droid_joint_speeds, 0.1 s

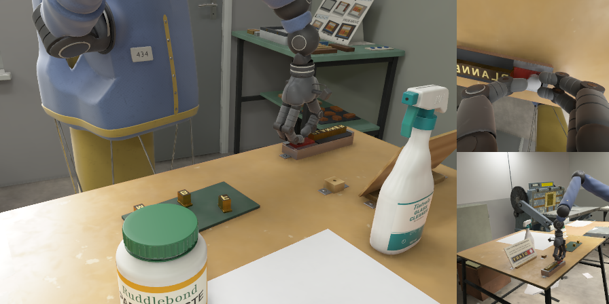R joints 127 7 -121 115 -47 20 -66, 612 127 47, 2 9 -100, -11 -99 -9, 17, tips 0 -20 158, 15 19 160, -15 19 161. Torso joints 588. Base. Camera 1165 -745 456, -62 67 -41, 72 69 2

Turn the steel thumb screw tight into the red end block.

[-0.19, 0.11, 0.22, -0.03, -0.29, -0.06, 1.79, 0.99, 0.000, 0.000, 0.000, 0.000, 0.000, 0.000, 0.000, 0.000, 0.000, -0.001, 0.000, 0.000, 0.00]
